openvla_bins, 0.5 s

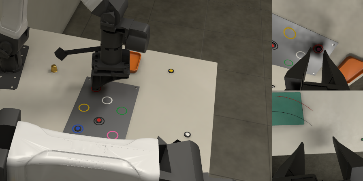R -16 269 694, -12 67 73, 1 -74 67, 75. L -118 -24 1123, -8 71 70, -3 -71 71, 33. Camera 804, 8 -71 -70

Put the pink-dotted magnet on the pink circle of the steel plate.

128 128 128 128 128 128 255 131 131 131 127 133 127 105
